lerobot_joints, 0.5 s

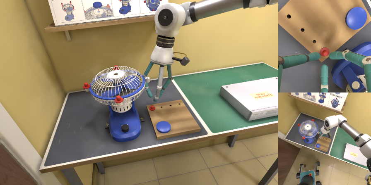R joints 69 54 -86 78 -90 67 120, 571 -268 77, 4 20 -98, 14 97 20, 21, tips 0 -17 200, 15 8 200, -15 8 200. Torso joints 418. Base. Camera 182 62 454, 69 -45 -57, -59 -80 -8
{"j1.pos": 69.0, "j2.pos": 54.1, "j3.pos": -86.1, "j4.pos": 78.1, "j5.pos": -90.2, "j6.pos": 67.2, "j7.pos": 119.7, "grip.pos": 12, "thumb_x.pos": 0.0, "thumb_y.pos": -16.9, "thumb_z.pos": 199.6, "index_x.pos": 15.2, "index_y.pos": 8.4, "index_z.pos": 199.7, "middle_x.pos": -14.7, "middle_y.pos": 8.3, "middle_z.pos": 199.6, "t1.pos": 418.4, "forward.pos": 0.0, "left.pos": 0.0, "turn_left.pos": 0.0}

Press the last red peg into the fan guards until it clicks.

{"j1.pos": 66.9, "j2.pos": 52.2, "j3.pos": -86.4, "j4.pos": 75.9, "j5.pos": -90.9, "j6.pos": 64.6, "j7.pos": 125.8, "grip.pos": 12, "thumb_x.pos": 0.0, "thumb_y.pos": -16.9, "thumb_z.pos": 199.6, "index_x.pos": 14.4, "index_y.pos": 8.5, "index_z.pos": 199.9, "middle_x.pos": -14.1, "middle_y.pos": 8.4, "middle_z.pos": 199.2, "t1.pos": 418.5, "forward.pos": 0.2, "left.pos": -0.1, "turn_left.pos": 0.0}
